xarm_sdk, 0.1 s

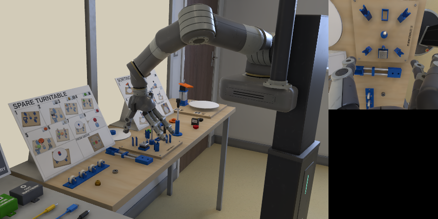R 464 241 894, 1 -12 -99, -98 -21 2, 152, tips 0 -89 177, 30 125 157, 0 90 179, -30 118 163. Base. Camera -430 1189 1356, 61 -75 -27, -77 -64 3
arm.set_servo_cartesian([463.8, 240.9, 894.3, 179.1, -6.9, -77.7])
arm.set_gripper_position(850)
arm.move_thumb(0.0, -89.1, 177.3)
arm.move_index(30.3, 125.0, 156.6)
arm.move_middle(0.0, 89.8, 178.5)
arm.move_ring(-30.3, 117.9, 162.9)
base.move(0.0, 0.0, 0.0)

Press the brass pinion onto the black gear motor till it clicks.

arm.set_servo_cartesian([463.8, 241.0, 895.7, 179.1, -6.9, -77.7])
arm.set_gripper_position(845)
arm.move_thumb(0.0, -85.8, 175.7)
arm.move_index(30.3, 125.3, 156.8)
arm.move_middle(0.0, 83.7, 178.0)
arm.move_ring(-30.3, 125.2, 156.6)
